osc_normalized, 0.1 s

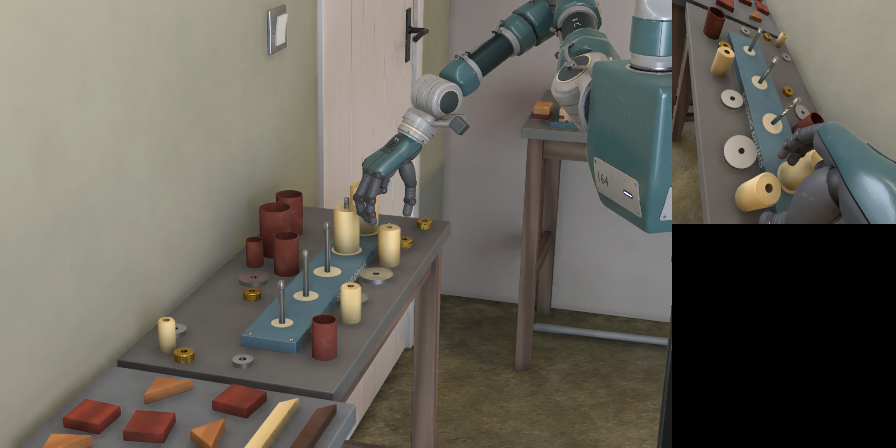R 329 -378 98, 0 0 -100, 97 24 0, 60, tips 15 9 124, 24 84 125, 6 85 126, -10 40 66, -21 39 59. Base. Camera 896 1414 752, -24 -91 -34, -97 25 0

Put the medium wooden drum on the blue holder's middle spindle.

[0.000, 0.000, -0.019, 0.000, 0.000, 0.000, -0.13, 0.000, 0.015, 0.000, 0.000, -0.016, 0.000, 0.000, -0.016, 0.000, 0.000, 0.000, 0.000, 0.000, 0.000, 0.000, 0.000, 0.000, 0.000]
